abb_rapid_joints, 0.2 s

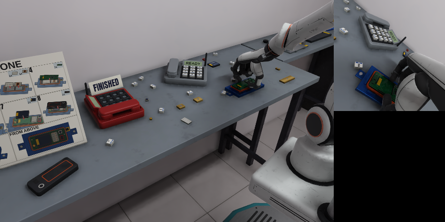R joints 36 -11 137 31 27 -65, 460 -200 20, 0 -4 -100, 99 -16 1, 23, tips 23 36 154, 24 97 156, 9 63 96, -14 59 85, -31 57 77. Torso joints 385. Base. Camera -55 822 616, 57 -59 -56, -71 -71 2
MoveAbsJ [35.6,-11.2,137.2,31.2,27.0,-65.2], vmax, fine, tool0;
g_MoveTo 22.6;
Set_thumb [23.4,36.1,154.5];
Set_index [24.1,97.4,155.9];
Set_middle [9.0,62.6,96.3];
Set_ring [-14.1,58.6,85.4];
Set_little [-30.9,56.9,77.5];
Set_torso [384.8];
Set_base [0.0,0.0,0.0];

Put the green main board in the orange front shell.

MoveAbsJ [35.6,-11.1,137.3,31.2,26.9,-65.1], vmax, fine, tool0;
g_MoveTo 20.1;
Set_thumb [23.4,37.1,154.5];
Set_index [24.1,96.4,155.9];
Set_middle [9.0,62.6,96.4];
Set_ring [-14.3,59.1,85.1];
Set_little [-30.1,57.3,77.1];
Set_base [0.0,0.1,0.0];
